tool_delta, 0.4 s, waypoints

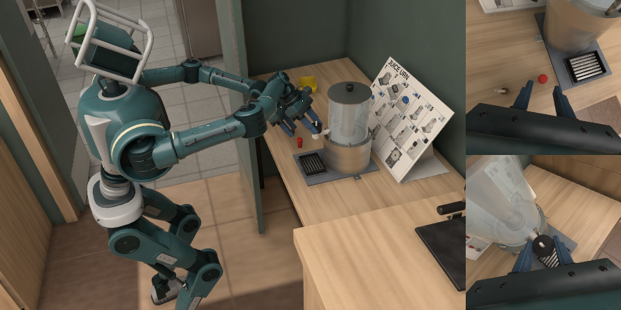R 191 894 1221, 58 75 -31, -48 0 -88, 39. L 117 998 1358, 53 83 -17, -30 0 -95, 40. Base. Camera 1080, -7 63 78, 99 12 0

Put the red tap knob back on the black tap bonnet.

R498500500484500518490 L500500500 B500500500
